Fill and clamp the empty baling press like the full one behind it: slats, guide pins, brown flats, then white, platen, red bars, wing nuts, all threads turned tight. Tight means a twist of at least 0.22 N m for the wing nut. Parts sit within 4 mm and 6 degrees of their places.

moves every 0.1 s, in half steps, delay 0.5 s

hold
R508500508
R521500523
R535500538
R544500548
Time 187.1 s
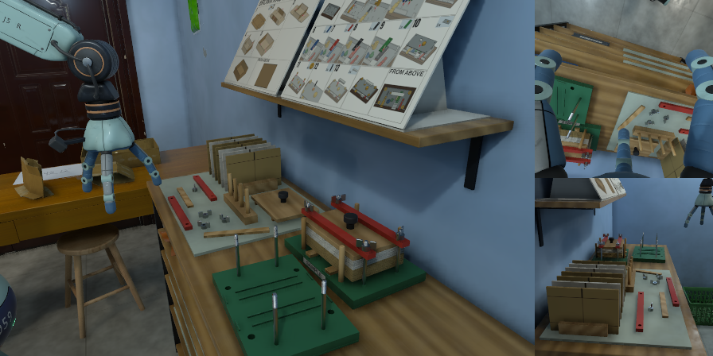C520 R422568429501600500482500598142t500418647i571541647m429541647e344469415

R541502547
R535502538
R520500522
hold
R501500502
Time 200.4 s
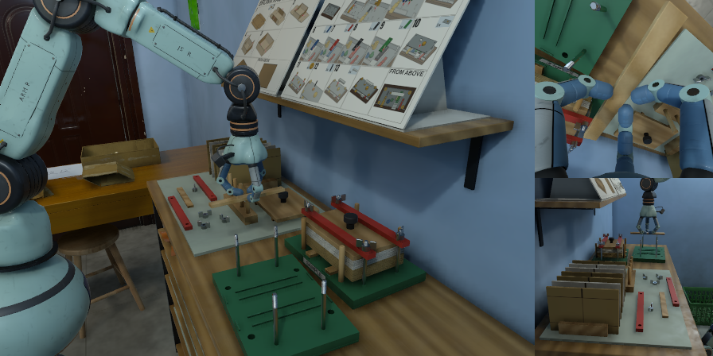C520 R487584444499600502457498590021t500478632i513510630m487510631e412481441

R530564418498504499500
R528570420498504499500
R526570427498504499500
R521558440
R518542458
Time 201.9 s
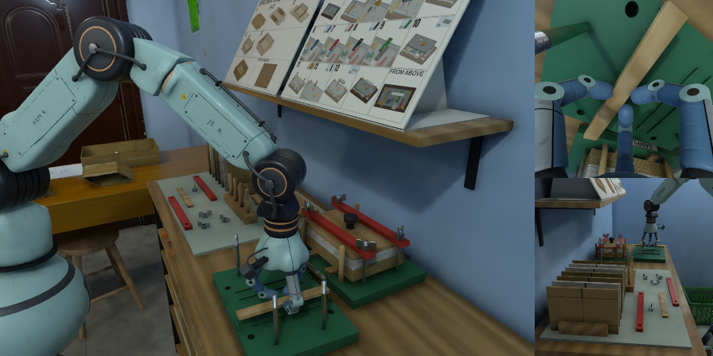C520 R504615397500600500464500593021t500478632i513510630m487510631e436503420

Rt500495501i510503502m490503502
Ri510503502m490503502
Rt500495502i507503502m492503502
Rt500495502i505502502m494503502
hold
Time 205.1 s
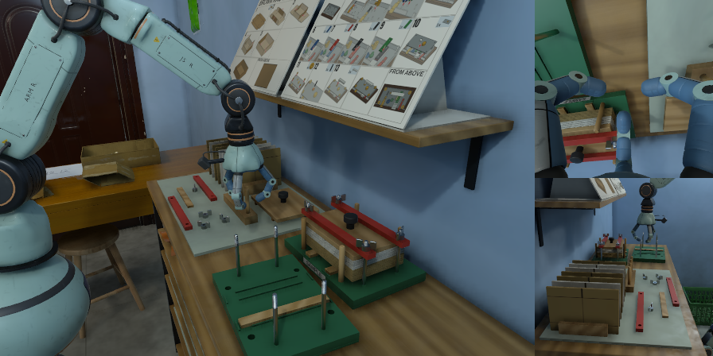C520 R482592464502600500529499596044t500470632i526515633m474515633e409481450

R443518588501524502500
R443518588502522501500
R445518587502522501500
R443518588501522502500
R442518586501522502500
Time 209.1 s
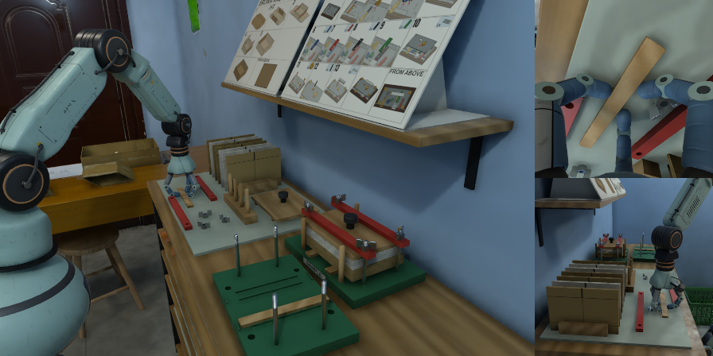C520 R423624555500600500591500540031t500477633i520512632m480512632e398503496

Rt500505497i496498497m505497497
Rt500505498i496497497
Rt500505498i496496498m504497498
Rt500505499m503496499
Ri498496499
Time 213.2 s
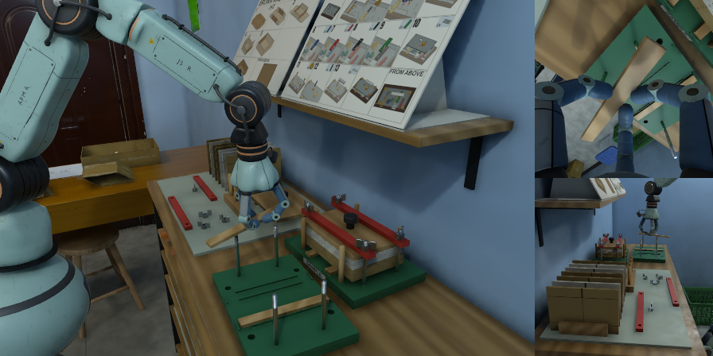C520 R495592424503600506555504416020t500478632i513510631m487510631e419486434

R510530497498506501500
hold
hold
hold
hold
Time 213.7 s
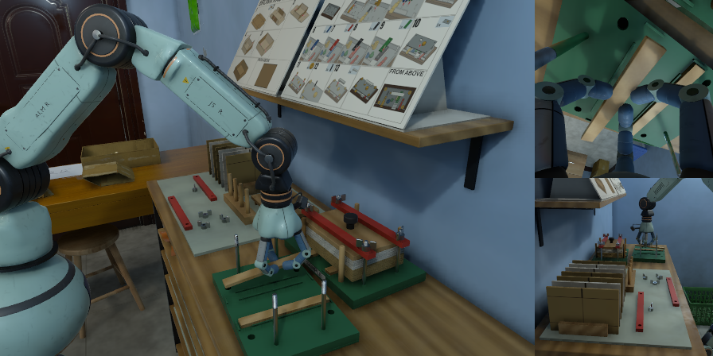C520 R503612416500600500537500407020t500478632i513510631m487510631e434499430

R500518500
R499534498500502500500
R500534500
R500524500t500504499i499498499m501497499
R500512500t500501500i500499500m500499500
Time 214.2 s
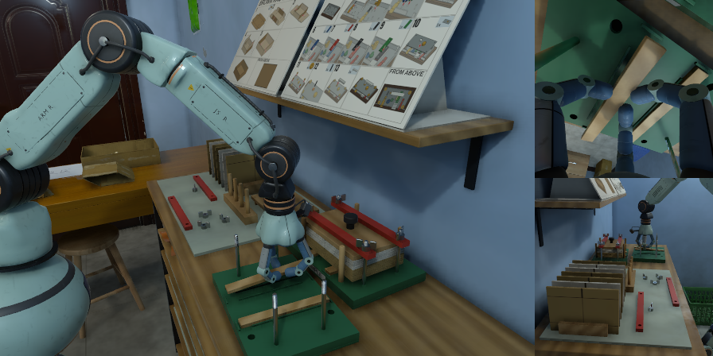C520 R503613416500600500537500407020t500478632i513510631m487510631e434499430

R500504500t500499500i501500500m499500500
Rt500496500i503501500m497501500
Rt500494501i505502500m495502500
Rt500492502i510504501m490504501
Rt500493502
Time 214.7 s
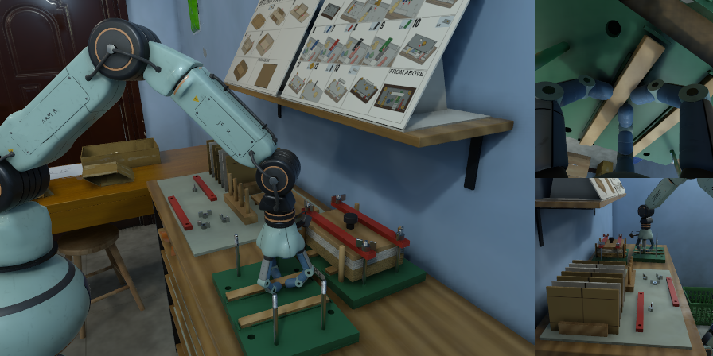C520 R503620416500600500536500407020t500478632i512510631m487510631e437503430

Rt500494502i506502501m494502501
Rt500501500i504501502m495501502
Rt500503500i504501503
Rt500504500m496501503
Ri504501503
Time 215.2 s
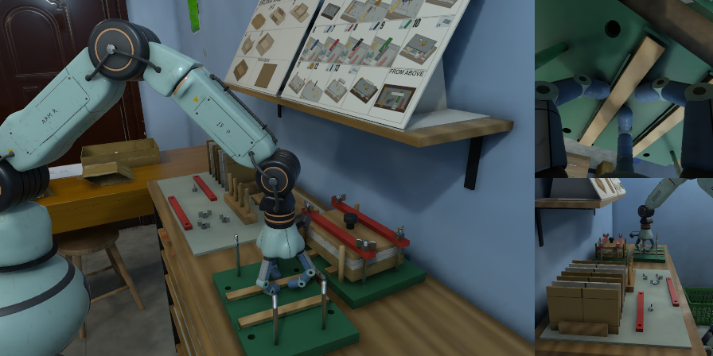C520 R503620416500600501536500407035t500471633i520513631m480513631e437503430

Ri504501503
Ri504501503m497501503
Ri504501503
Rm497501503
hold
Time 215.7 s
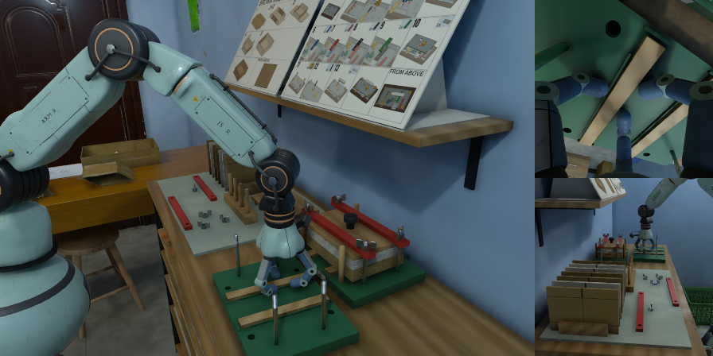C520 R503619416501600500536500407037t500473633i523513632m477513632e437503430

R500502500i504502503
R500486500
R496466501m496501502
R477454514500498500500i500500499m500500499
R459454532500496500500i498499498m502500498
R462460553i497499498
R481468567
R499478558501502502500
R507486542501504502500
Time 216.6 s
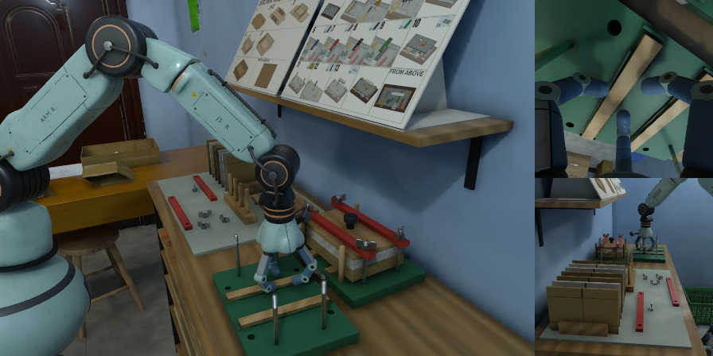C520 R503615417500600500536500407042t500473633i527515635m474514635e433498431

R508492521
hold
R500500500500500500500
hold
Rt500499500
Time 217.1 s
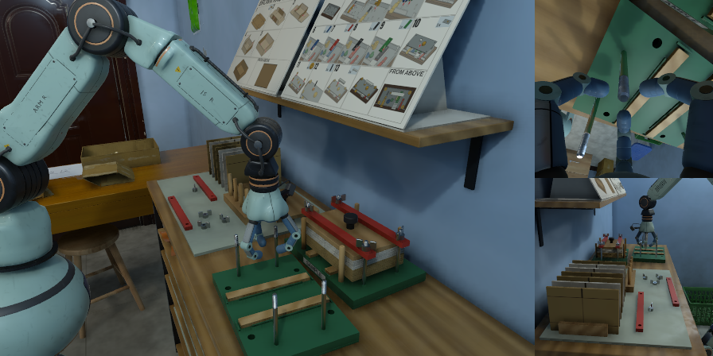C520 R497606431500600500537500407039t500473633i524514633m476514633e427492438

Rt500493505i505503505m495503505
Rt500479513i520511514m480511514
Rt500458515i532518515m468518515
Rt500456508i537521508m464521508
Rt500469500i527516501m474515501
Rt500485497i517510497m483510497
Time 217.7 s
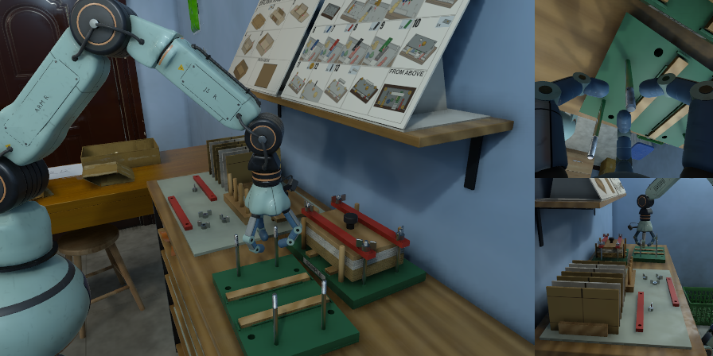C520 R497605433500600500536500407046t500469636i526515636m473516636e427492438

Rm492505498
Ri503502499
Rt500499500
hold
R501500502500498500500t500506500i494497500m506497500
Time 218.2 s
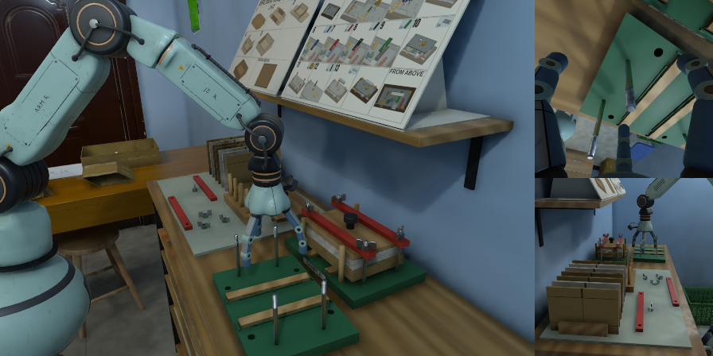C520 R497605433500600500536500407142t500420647i569540647m431540647e427492438

R497494511500482500500t500513500i489494500m511494500
R489490522501464502500t500512500i490494500m510494500
R484486533501448502500t500509500i491494500m510494500
R480482541501438502500t500506500i490494500m510494500
R476480548501432502500t500504500i490494500m510494500
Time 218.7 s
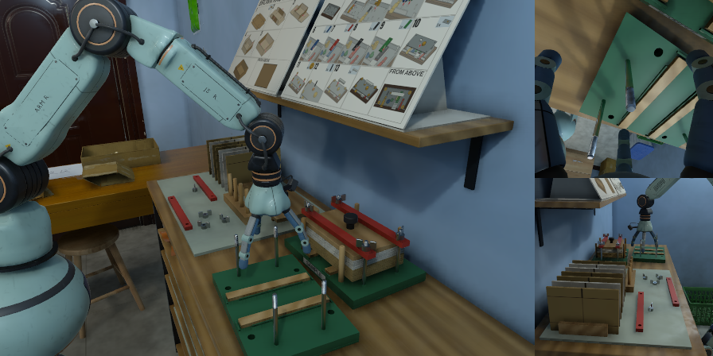C520 R497605433500600500538500408140t500422647i567539647m433539647e427492438

R473482553501432502500t500505500i490495500m510494500
R472482557500432500500t500507500i490494500m510494500
R468484560501430502500t500508500i490494500m510494500
R471484562501432502500t500509500i490494500m510494500
R473484563502432501500t500509500i490494500m510494500
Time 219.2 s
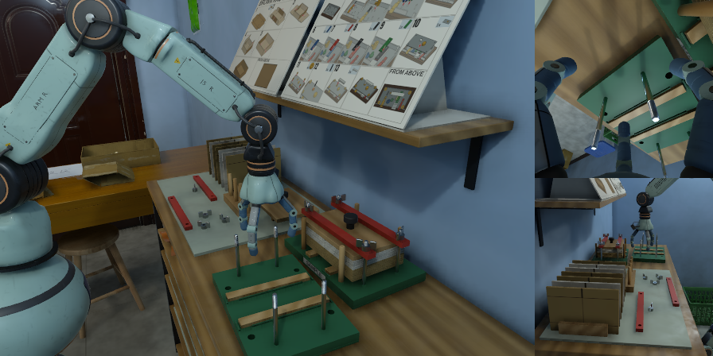C520 R492600444499600500581501441106t500436647i551529647m449530647e422489442

R477486562502432501500t500509500i489494500m510494500
R477488562502432501500t500508500i489494500m510494500
R480488563502432501500t500511500i489494500m511494500
R480488565502430501500t500512500i489494500m511494500
R482490565502430499500t500513500i489494500m511494500
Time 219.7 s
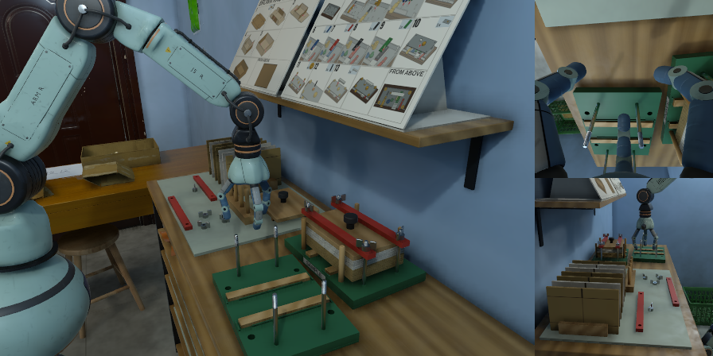C520 R484596461499600499600501503074t500449647i536521647m464521647e415485448

R484490564502432499500t500513500i495497500m505497500
R485490566502432499500t500513500i496497500m505497500
R485492566502432501500t500507499i498499499m502499499
R484492564501432502500t500508496i487492494m514492494
R488492563502434499500t500505500i499499500m501499500
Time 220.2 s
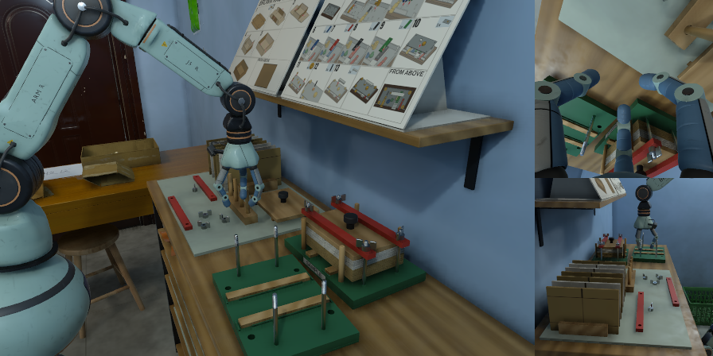C520 R479593478499600499577501563039t500466647i520512647m479512647e411483454

R489496551502446499500t500507498i491495496m508495496
R491496537502460499500t500514494i484491490m515491490
R495498520500478500500t500499501i504503502m496502502
hold
hold
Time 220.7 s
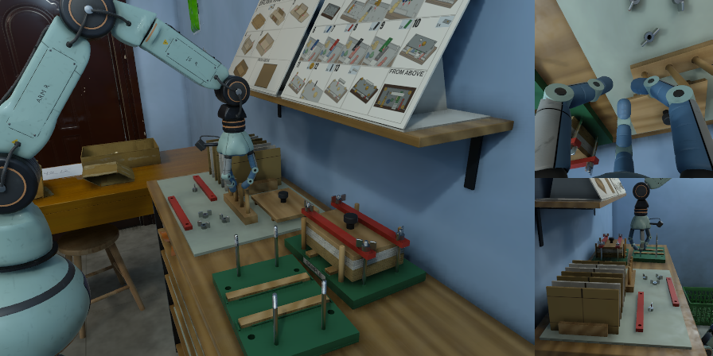C520 R475591496500600500525500597018t500480645i513507645m487508645e409484460

hold
R518512506
R535524514502502499500m499501500
R537540513
R527548509
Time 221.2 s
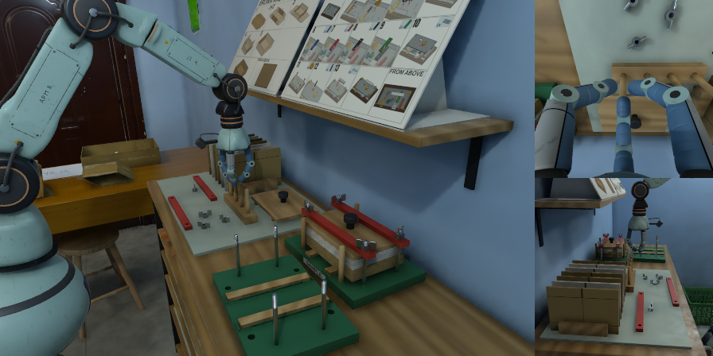C520 R474590500500600500511500599021t500480646i515509646m485509646e409485462

R512548505
R502542501
R500526500
R500508500
hold
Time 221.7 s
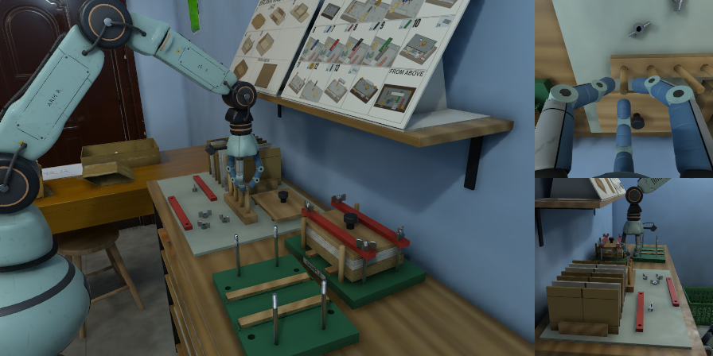C520 R481599502500600500512500599024t500480646i517510647m483510646e416491465

Rt500505500i496497500m504498500
hold
Rt500505500i495497500m504498500
Rt500505500i495497500m504497500
Rt500505500i495497500m504497500
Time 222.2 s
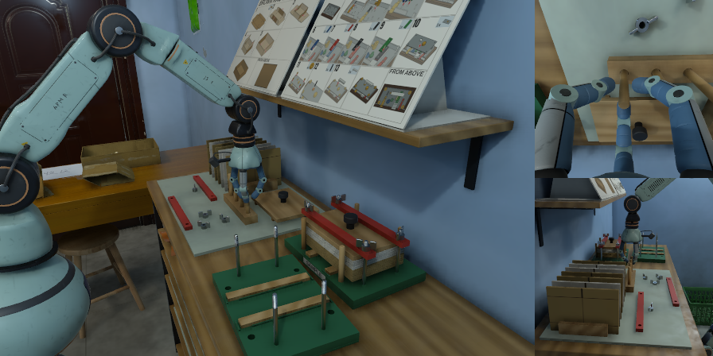C520 R482604502500600500512500599024t500480646i517510647m483510646e418493466

Rt500505500i495497500m504497500
Rt500501499i498499498m502499499
Rt500504498i494496496m506497497
Rt500505497i492495495m508496495
Ri492496496m507496496
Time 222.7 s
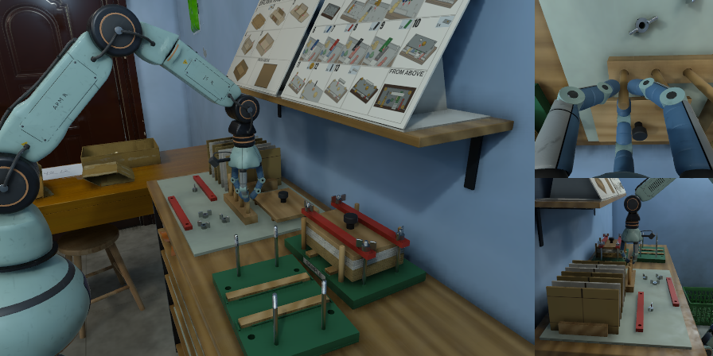C520 R481604502500600500512500599010t500487647i511506647m488507647e418493466

hold
hold
R500476500
R501454496
R509448479502506499500
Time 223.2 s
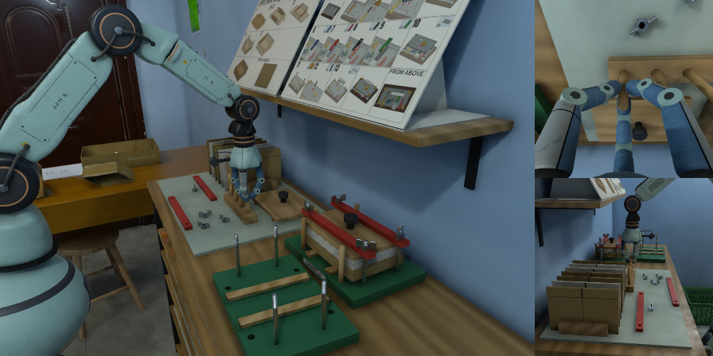C520 R481604502500600500512500599008t500488646i510505647m489506646e418493466

R519458456502512499500
R531470432501520498500
R541480413501526498500
R543486406501528498500
R545490405499528498500
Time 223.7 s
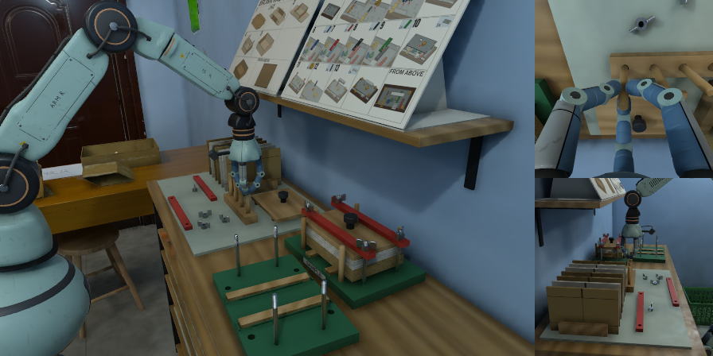C520 R482596500501600501514499599008t500488646i510505647m489506646e416490464

R546490407500528500500
R546492407500528500500
R545492405501528498500
R543494406501528498500
R543496406500528500500
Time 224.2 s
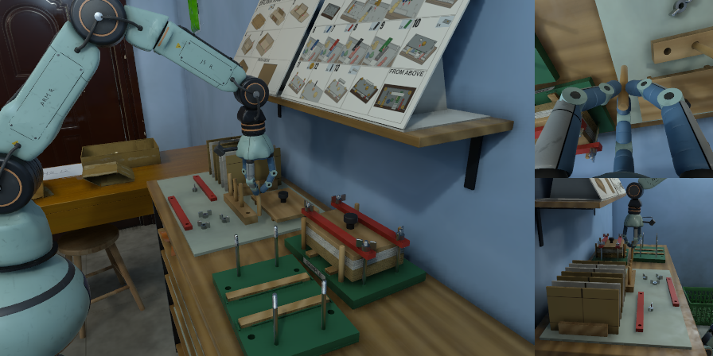C520 R493590477503600502536497593008t500488646i510505647m489506646e417488454

R543498406500526500500
R541502404500526500500
R540504400500528500500
R536506403500528500500
R536510403500526500500
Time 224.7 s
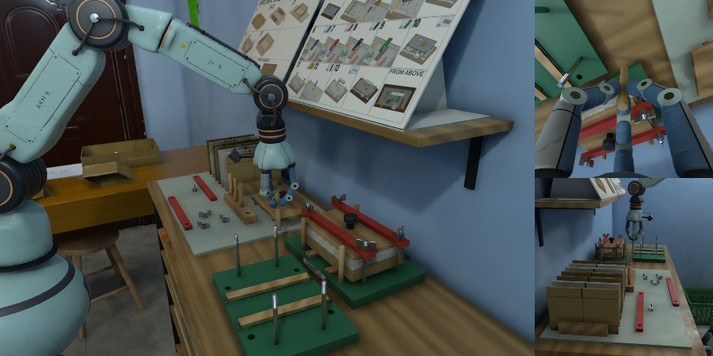C520 R505588451504600503560495580008t500488646i510505647m489506646e424490444

R536514403500526500500
R536516401498526501500
R536520403497526503500
R538524409497526505500
R532524427497520505500
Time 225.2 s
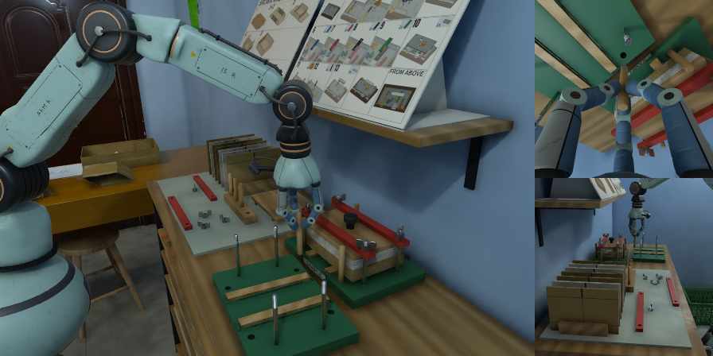C520 R516590422504600503579495561008t500488646i510505647m489506646e432497433

R522518449497514503500
R509508473
R504502493
hold
hold
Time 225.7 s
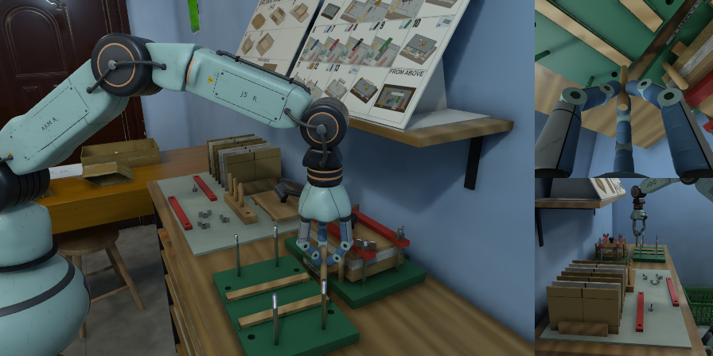C520 R525595400500600501590499543008t500488646i510505647m489506646e443512420

hold
hold
R501508502498502501500
R501514502
R501514502498500501500
R500510500
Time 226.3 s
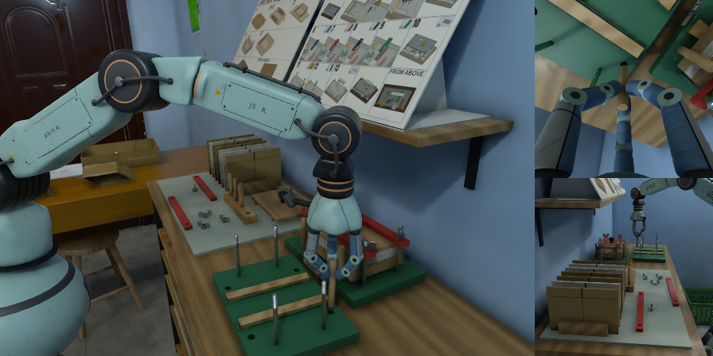C520 R526596396500600500592500540008t500488646i510505647m489506646e444515418

R498508501
R498508501
R500508500t500505497i494496496m506495496
hold
R500502500
hold
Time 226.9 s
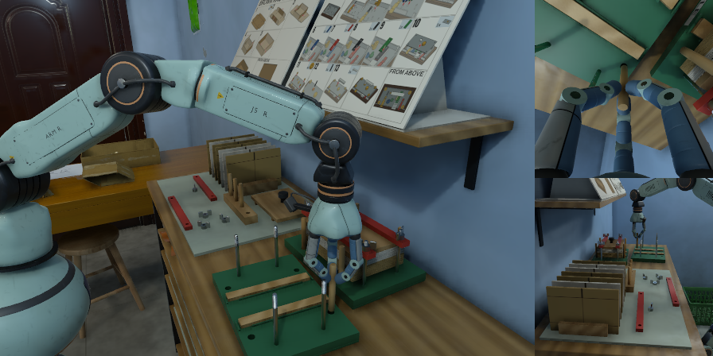C520 R526600396500600499592501539008t500488646i510505647m489506646e445516418

hold
R502508499
R502516499
R500516500
R498512501t500504498i495498498m504497498
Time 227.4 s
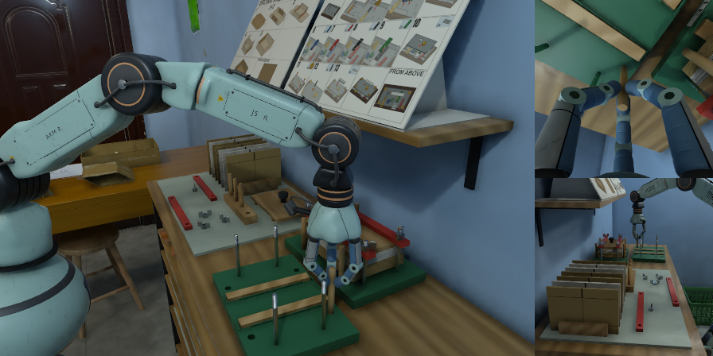C520 R526601396500600499592501539008t500488646i510505646m489506646e445516418

Rt500501499i498499499m501499499
R500502500t500499500i501500500m499501500
Rt500497500i503501500m497502500
Rt500495500i505503500m496502500
Rt500494500i506504500m496503500
